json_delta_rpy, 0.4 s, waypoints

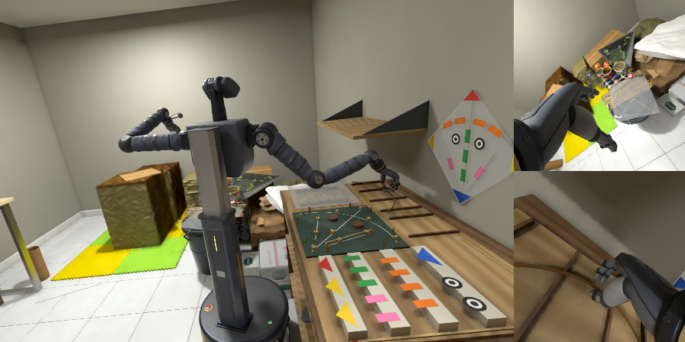R 347 -789 885, 0 0 -100, 37 -93 0, 20, tips 15 30 125, 24 65 126, 6 64 125, -10 41 66, -21 39 59. L 319 500 1210, 0 0 -100, -97 -26 0, 96, tips 15 12 123, 21 -106 124, 4 -106 125, -13 -107 122, -28 -104 102. Base. Camera -1091 -650 1427, 89 38 -27, 36 -93 -11

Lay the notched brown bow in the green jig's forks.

{"right": {"position": {"x": -0.2, "y": -0.1, "z": -13.6}, "rotation": {"roll": -0.1, "pitch": 0.0, "yaw": 0.0}, "grip": 0.21, "thumb": {"thumb_x": 0.1, "thumb_y": 0.3, "thumb_z": 0.0}, "index": {"index_x": 0.0, "index_y": 0.4, "index_z": 0.0}, "middle": {"middle_x": 0.0, "middle_y": -0.2, "middle_z": -0.1}, "ring": {"ring_x": 0.0, "ring_y": -0.2, "ring_z": -0.7}, "little": {"little_x": 0.1, "little_y": 0.2, "little_z": 0.2}}, "left": {"position": {"x": -0.1, "y": 0.1, "z": 0.0}}}
